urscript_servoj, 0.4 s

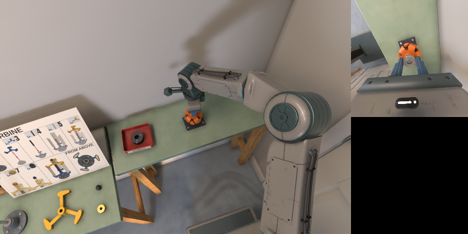R joints 31 49 47 90 -40 58 -50, 626 2 113, 1 1 -100, 98 -20 1, 34. Torso joints 559. Base. Camera 198 123 907, 47 -5 -88, -30 -95 -11
servoj([0.5326, 0.8523, 0.8279, 1.5760, -0.6991, 1.0192, -0.8770])
rq_move(177)
set_torso([0.559])
set_base([0.000, 0.000, 0.0000])

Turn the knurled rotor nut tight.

servoj([0.4170, 0.7804, 0.6331, 1.5767, -0.5305, 0.9507, -0.0663])
rq_move(199)
set_base([0.000, 0.000, -0.0003])
